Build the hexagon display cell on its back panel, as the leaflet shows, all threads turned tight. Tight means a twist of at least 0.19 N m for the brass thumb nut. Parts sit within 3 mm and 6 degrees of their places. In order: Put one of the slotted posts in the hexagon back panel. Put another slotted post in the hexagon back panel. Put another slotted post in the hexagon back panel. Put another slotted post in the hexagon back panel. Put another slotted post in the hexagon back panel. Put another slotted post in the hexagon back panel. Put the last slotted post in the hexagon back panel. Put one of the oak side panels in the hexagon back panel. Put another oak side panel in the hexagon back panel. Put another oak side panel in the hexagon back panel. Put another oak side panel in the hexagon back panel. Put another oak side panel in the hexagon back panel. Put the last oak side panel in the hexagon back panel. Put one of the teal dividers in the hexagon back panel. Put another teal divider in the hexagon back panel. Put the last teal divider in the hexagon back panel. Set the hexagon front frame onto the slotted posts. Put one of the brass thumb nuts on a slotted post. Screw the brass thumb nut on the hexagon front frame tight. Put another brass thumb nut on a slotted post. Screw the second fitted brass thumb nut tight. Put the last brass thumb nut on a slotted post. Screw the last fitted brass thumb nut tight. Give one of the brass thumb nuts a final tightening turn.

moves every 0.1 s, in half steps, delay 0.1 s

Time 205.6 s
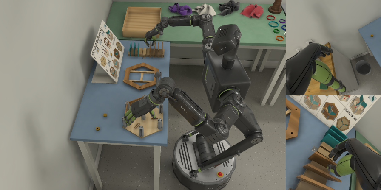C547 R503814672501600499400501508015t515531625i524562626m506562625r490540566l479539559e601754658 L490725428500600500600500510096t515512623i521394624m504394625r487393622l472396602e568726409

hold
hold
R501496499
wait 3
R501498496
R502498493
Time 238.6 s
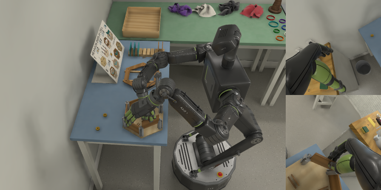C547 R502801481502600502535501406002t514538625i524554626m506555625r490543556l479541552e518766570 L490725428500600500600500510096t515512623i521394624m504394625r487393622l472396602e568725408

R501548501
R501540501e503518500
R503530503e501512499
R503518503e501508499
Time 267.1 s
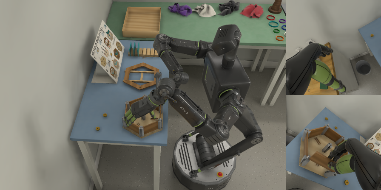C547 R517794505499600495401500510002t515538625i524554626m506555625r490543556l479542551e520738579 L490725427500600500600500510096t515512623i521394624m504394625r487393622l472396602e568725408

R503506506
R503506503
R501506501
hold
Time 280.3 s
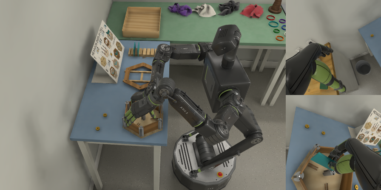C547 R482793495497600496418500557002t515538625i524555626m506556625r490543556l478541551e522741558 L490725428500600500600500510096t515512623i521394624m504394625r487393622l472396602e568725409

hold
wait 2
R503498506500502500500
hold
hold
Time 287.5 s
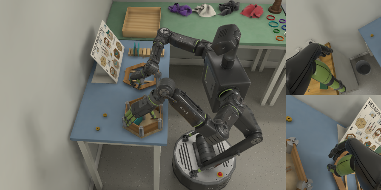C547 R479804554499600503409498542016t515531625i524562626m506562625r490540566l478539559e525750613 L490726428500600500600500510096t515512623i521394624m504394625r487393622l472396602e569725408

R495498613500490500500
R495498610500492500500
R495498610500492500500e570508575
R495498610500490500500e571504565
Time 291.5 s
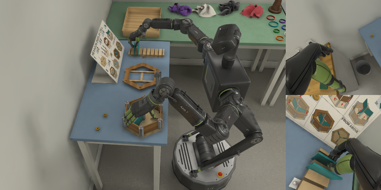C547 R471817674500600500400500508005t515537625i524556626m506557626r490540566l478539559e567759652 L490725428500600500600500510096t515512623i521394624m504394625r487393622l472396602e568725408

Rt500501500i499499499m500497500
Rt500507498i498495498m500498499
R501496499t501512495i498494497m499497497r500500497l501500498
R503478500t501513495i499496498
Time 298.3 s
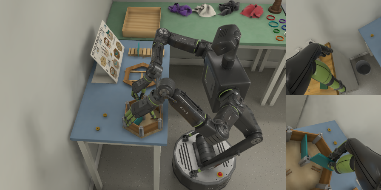C547 R484796518495600505406497465002t515537625i525554627m506555625r490543556l479542551e522743601 L490725428500600500600500510096t515512623i521394624m504394625r487393622l472396602e569725408

R503508500
R501496501
R501490501
hold
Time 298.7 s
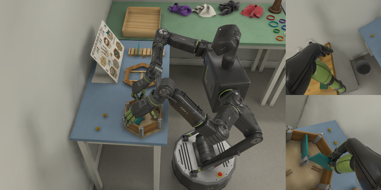C547 R484796518496600505406497465002t515537625i525554627m506555625r490543556l479542551e522743601 L490726427500600500600500510096t515512623i521394624m504394625r487393622l472396602e568725408

Rl500499501
R503498503
hold
R501494501l500499501
R503484500501498501500
R503478500506496503500
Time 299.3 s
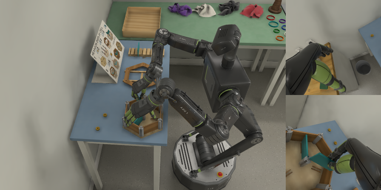C547 R484796518496600505406497465002t515537625i525554627m506555625r490543556l478540552e522743601 L490725427500600500600500510096t515512623i521394624m504394625r487393622l472396602e569725408

R504484501510494504500
R504494501511494503500
R501498501508494503500
R501498501506496503500
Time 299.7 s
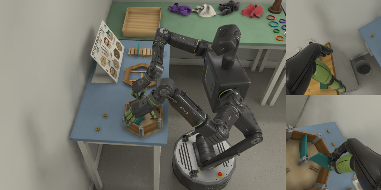C547 R484793517493599511408498461002t515537625i525554627m506555625r490543556l478540553e522740599 L490725427500600500600500510096t515512623i521394624m504394625r487393622l472396602e569725408

hold
hold
hold
R501500504
R501504504
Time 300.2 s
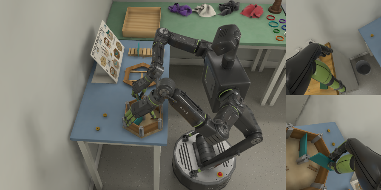C547 R484793518492599513408497460002t515537625i525554627m506555625r490543556l478540553e522740598 L490725428500600500600500510096t515512623i521394624m504394625r487393622l472396602e568725408

R501506504
R501504504
R501506504
R503508503
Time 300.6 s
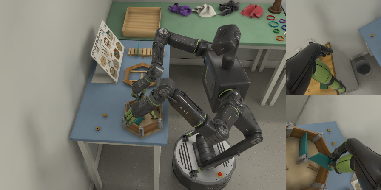C547 R484795518492599513408498460002t515537625i525554627m506555625r490543556l478540553e522741599 L490725427500600500600500510096t515512623i521394624m504394625r487393622l472396602e568725408

R503506500
R503504497
R503504497
R503506500
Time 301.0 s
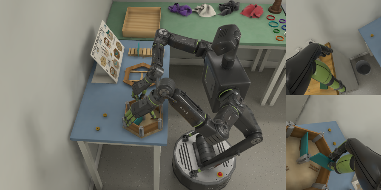C547 R484796517492599513408497460002t515537625i525554627m506555625r490543556l478540553e521742598 L490725428500600500600500510096t515512623i521394624m504394625r487393622l472396602e568725408

R503506503
R503504503
R503502503
hold
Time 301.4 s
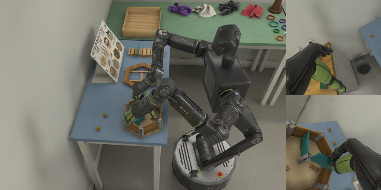C547 R484798517492599513408498460002t515537625i525554627m506555625r490543556l478540553e521743598 L490725427500600500600500510096t515512623i521394624m504394625r487393622l472396602e569725408

hold
R498506507494500497500
R496518513489500494500
R497534511490500496500
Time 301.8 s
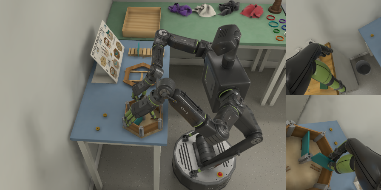C547 R484799518493599510408498460002t515537625i525554627m506555625r490543556l478540553e521744599 L490725427500600501600500510096t515512623i521394624m504394625r487393622l472396602e569725408

R500544506e498524507
R501548501e496524496
R503544500e496524496
R501534501e497518497
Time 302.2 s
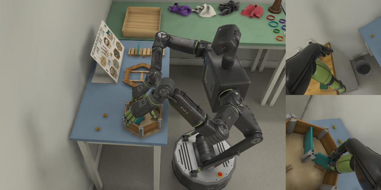C547 R484810518495600507408498460002t515537625i525554627m506555625r490543556l478540553e521751601 L490725427500600500600500510096t515512623i521394624m504394625r487393622l472396602e569725408

R501524501
R503516503
R503510503
R501508501
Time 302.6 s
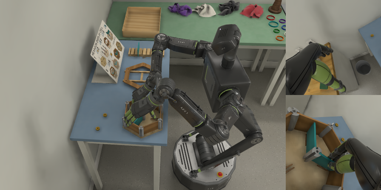C547 R484814519495600507408498460002t516537625i525554627m506555625r490543556l478540553e521753601 L490725427500600500600500510096t515512623i521394624m504394625r487393622l472396602e569725408

R501508501
hold
hold
hold
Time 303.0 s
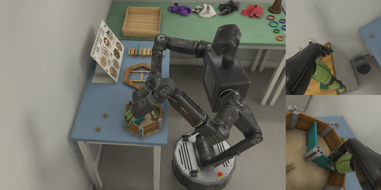C547 R484816518494600507408498460002t515537625i525554627m506555625r490543556l478540553e520754601 L490725427500600500600500510096t515512623i521394624m504394625r487393622l472396602e569725408

Rt501504499i500498499m500498499
Rt499500500i500501500m500499500
Rt500498500i500503500m500502500
Rt500497499i500504500m500505500
Rt500493499i499509499m500509500r500499502l500500502
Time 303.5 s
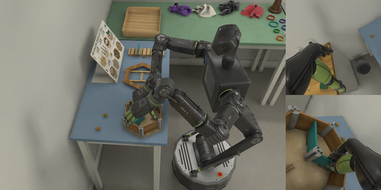C547 R484816518494600507408498460005t515534626i524553626m506555625r490543556l478540553e521754601 L490725427500600500600500510096t515512623i521394624m504394625r487393622l472396602e569725408

Rt500494499i500514499m500505500r500497504
Rt500498499i500510498r500499503
Rt500501500i500503499r500497504l501500502
R503486503t500502500i500498500r500498504
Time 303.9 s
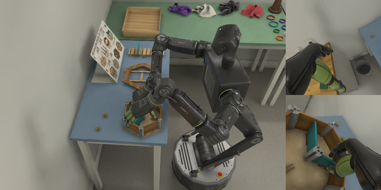C547 R484816518494600507408498460019t515530624i524565625m506562625r490541560l478540555e521754601 L490725428500600500600500510096t515512623i521394624m504394625r487393622l472396602e569725408

R503466503
R501454516t500501500r500500502l500500502
R499450542500504500500r500500502
R499460574499506499500l500500502e526476561
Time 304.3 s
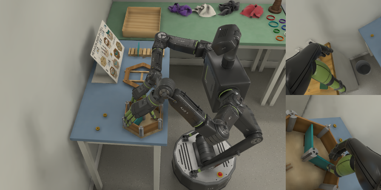C547 R484809521494600507408498460016t515531624i524562625m506562625r490539564l478540557e521751602 L490726427500600501600500510096t515512623i521394624m504394625r487393622l472396602e569725408

R500476598497508500500r500501501e537488581
R500488609497510500500r500501501l501500501e544502586
R500494612499510499500e551502584
R498498610499510499500e557504582
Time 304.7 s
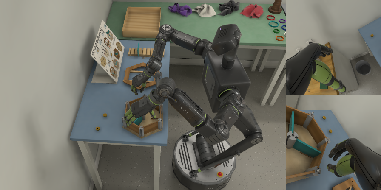C547 R483804542495600506406497466016t515531624i524562625m506562625r490540566l479540559e529748619 L490725428500600500600500510096t515512623i521394624m504394625r487393622l472396602e569725408

R498498610499510499500l500499501e562508579
R500498609499510499500e564508569
R500498609499510499500
R498498610499510499500
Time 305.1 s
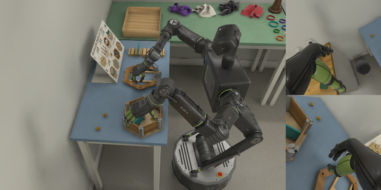C547 R482804565497600505404498474016t515531624i524562625m506562625r490540566l479539560e542750636 L490726428500600500600500510096t515512623i521394624m504394625r487393622l472396602e569725408

R498498610499510499500
R498498610499510499500
R498498610499510501500
R500498609499510501500
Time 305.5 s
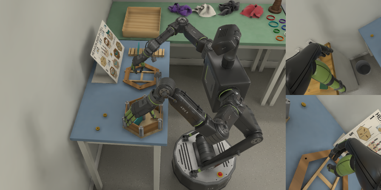C547 R481804590498600504402498481016t515531624i524562625m506562625r490540566l479539560e558753648 L490725428500600500600500510096t515512623i521394624m504394625r487393622l472396602e568725409

R500498609499510499500
R500498609499510499500
R500498609499510499500
R500498609499510499500
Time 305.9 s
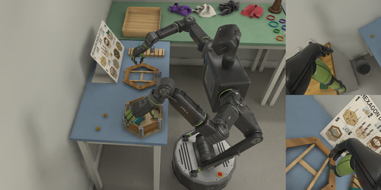C547 R481804613498600502401498489016t515531624i524562625m506562625r490540566l479539560e571756654 L490725428500600500600500510096t515512623i521394624m504394625r487393622l472396602e568725409

R500498609499510499500
R498498607500510500500
R498498607500510500500
R500498609499510499500
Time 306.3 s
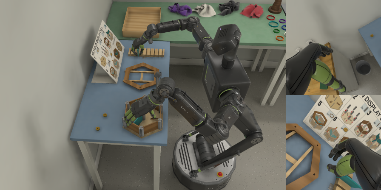C547 R480805637499600501400499496016t515531624i524562625m506562625r490540566l479539560e578757656 L490725428500600500600500510096t515512623i521394624m504394625r487393622l472396602e568725409

R498498607499510499500
R500500606500510500500
R498502602500510500500
R499508588500508500500e485494496
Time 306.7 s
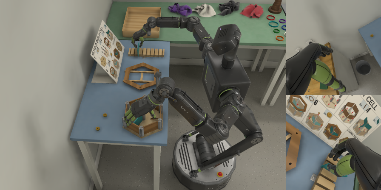C547 R480805661500600500400500503016t515531624i524562625m506562625r490540566l479539560e579757656 L490725428500600500600500510096t515512623i521394624m504394625r487393622l472396602e568725409

R500518564500506500500e485494496
R502528540
R501534516501502501500
R503532500
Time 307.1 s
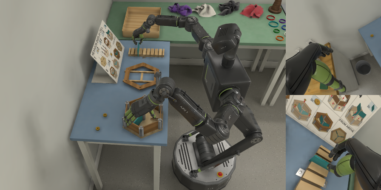C547 R479810674501600499400501507016t515531624i524562625m506562625r490540566l479539560e576757655 L490725428500600500600500510096t515512623i521394624m504394625r487393622l472396602e569725408

R503524497
R503518497
R501514499
R501508499
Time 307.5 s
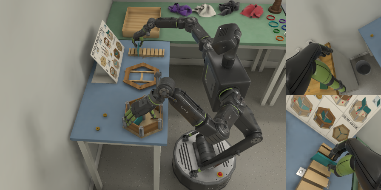C547 R479816674500600499400500507016t515531624i524562625m506562625r490540566l479539560e576758655 L490725428500600500600500510096t515512623i521394624m504394625r487393622l472396602e569725408

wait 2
R503496497
hold
Rt500505500i500495500m500495500
R503494497501502499500
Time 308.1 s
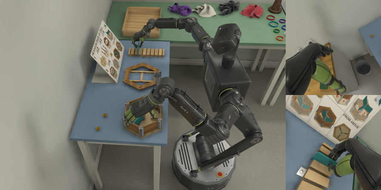C547 R479817674500600499400500507015t515532624i524562625m506561625r490540566l479539560e576758655 L490725428500600500600500510096t515512623i521394624m504394625r487393622l472396602e569725408

R504492496t500505500i500494500m500495500
Rt500505500i500494500m500495500
Rt500505500i500494500m500495500
Rt500501500i500497500m500499500
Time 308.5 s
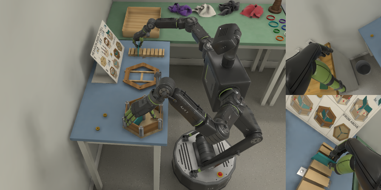C547 R479817674501600500400501508004t515537625i524555626m506555626r490540566l479539560e576758655 L490725428500600500600500510096t515512623i521394624m504394625r487393622l472396602e569725408

R501498499t500506497i499498498m500499498r500500499l500500499
Rt501510496i498497498m500497497r500500497l501500497
R501488499
R503466497i499495498r500500497l501501497
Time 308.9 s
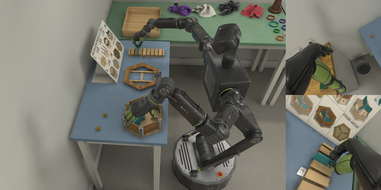C547 R479817674501600500400501508002t515538624i524555625m506555625r490540564l479539558e576758655 L490725428500600500600500510096t515512623i521394624m504394625r487393622l472396602e569725408

R504442496m500496499r500500497l501501497
R503424494r500500497
R505412482500496500500i499496499r500500497l500500498
R506408463500490500500
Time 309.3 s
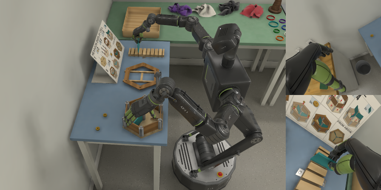C547 R479804673501600500400501508002t515538624i524555625m506555625r490540560l479540554e577757656 L490725428500600500600500510096t515512623i521394624m504394625r487393622l472396602e569725408

R509416441500484500500r500501497l500500498
R511434420499478499500
R514456405499476499500
R516474396499474499500r499501499l500501499
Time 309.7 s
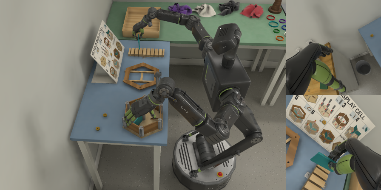C547 R481788659501600500400501494002t515538624i524555626m506555625r491541557l479540552e578755656 L490725428500600500600500510096t515512623i521394624m504394625r487393622l472396602e569725408

R516488393499472499500
R516496393499470499500
R516498393499470499500r500501499l500501499
R516496393499472499500
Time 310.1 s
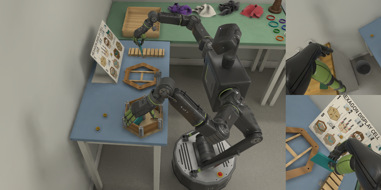C547 R484786636502600500404501474002t515538624i524555626m506555625r490541557l478541552e579755656 L490725428500600500600500510096t515512623i521394624m504394625r487393622l472396602e569725408

R516496393499472499500
R516498393499472499500e476492493
R516498393499472499500e472488488
R516496393499470499500
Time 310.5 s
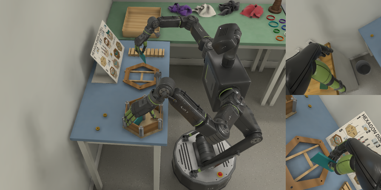C547 R488786612503600500411502454002t515538624i524555626m506555625r490542556l478542551e575754655 L490725428500600500600500510096t515512623i521394624m504394625r487393622l472396602e569725408

R517496394499470499500
R517498394499472499500
R516498393497472500500
R516498393497472500500
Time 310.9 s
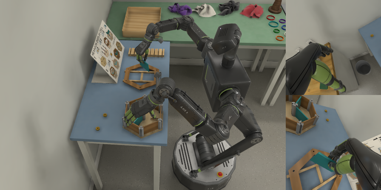C547 R491786589504600500424503436002t515538624i524555626m506555625r490542556l478542551e567752652 L490725428500600500600500510096t515512623i521394624m504394625r487393622l472396602e569725408

R517498394499472499500e442488469
R517498394499472499500e440484464
R516496393499472501500
R517498394497472500500
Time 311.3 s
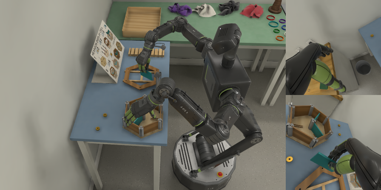C547 R494786566505600500439503421002t515538624i524555626m506555625r490542556l478542551e554750645 L490725428500600500600500510096t515512623i521394624m504394625r487393622l472396602e569725408

R517498394497472500500t501508498m499495498r500501500
R516498396497472500500
R516498396499472499500e437490433
R516498396499472499500e440488427
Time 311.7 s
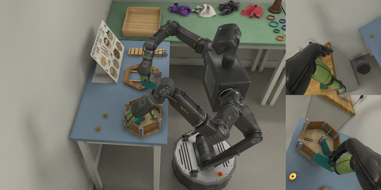C547 R498786543505600500458502409002t515538624i524555626m506555625r490543556l478542551e540749634 L490725428500600500600500510096t515512623i521394624m504394625r487393622l472396602e569725408

R516498396497472500500e445494423
R516498396497472500500e448500417
R517500403497474500500e456502420
R514502411497476500500
